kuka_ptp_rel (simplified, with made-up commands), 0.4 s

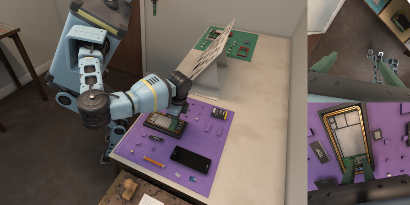R joints 111 81 -81 115 -93 89 60, 430 -433 34, 1 0 -100, 45 89 0, 21. L joints 48 103 7 123 113 -102 35, 346 429 208, 0 0 -100, 0 -100 0, 110. Torso joints 332. Base. Camera 332 -1022 689, 0 74 -68, 100 -1 0

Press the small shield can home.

R: PTP_REL {A1 -1.79, A2 -0.43, A3 -0.87, A4 -0.87, A5 -1.27, A6 -2.00, A7 -0.35}
L: PTP_REL {A1 -1.67, A2 0.93, A3 1.00, A4 -0.22, A5 0.35, A6 0.90, A7 -0.16}
